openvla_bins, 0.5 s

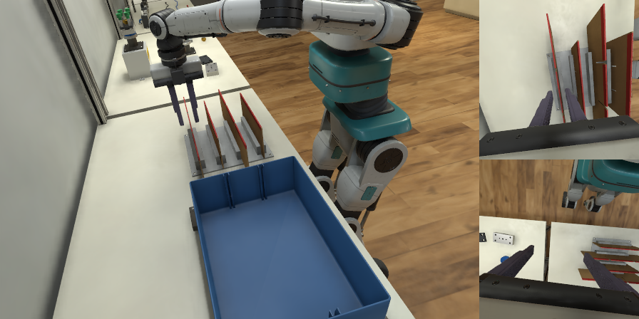R -47 -477 1100, 12 80 59, 18 57 -80, 128. L -146 -117 922, 12 80 59, 96 -24 12, 32. Base. Camera 559, -12 -79 -59

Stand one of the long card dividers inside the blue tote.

128 128 128 128 128 128 255 134 165 157 128 128 128 64 128 128 128
